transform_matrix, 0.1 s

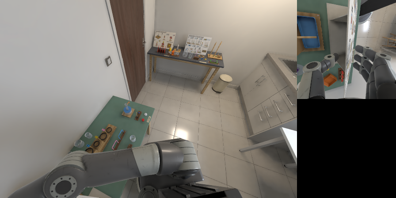R -192 628 257, -15 -27 -95, -46 -83 31, 45, tips 0 -35 176, 30 33 178, 0 33 178, -30 33 178. Base. Camera 15 146 997, 61 -9 -79, -14 -99 0
matrix: 0.874 -0.462 -0.151 -0.192 -0.486 -0.832 -0.268 0.628 -0.002 0.307 -0.952 0.257; gripper: 0.045; thumb: 0.000 -0.035 0.176; index: 0.030 0.033 0.178; middle: 0.000 0.033 0.178; ring: -0.030 0.033 0.178
base: 0.000 0.000 0.000

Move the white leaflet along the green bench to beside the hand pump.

matrix: 0.874 -0.462 -0.154 -0.196 -0.487 -0.832 -0.268 0.621 -0.004 0.308 -0.951 0.243; gripper: 0.046; thumb: 0.000 -0.036 0.176; index: 0.030 0.034 0.178; middle: 0.000 0.034 0.178; ring: -0.030 0.034 0.178
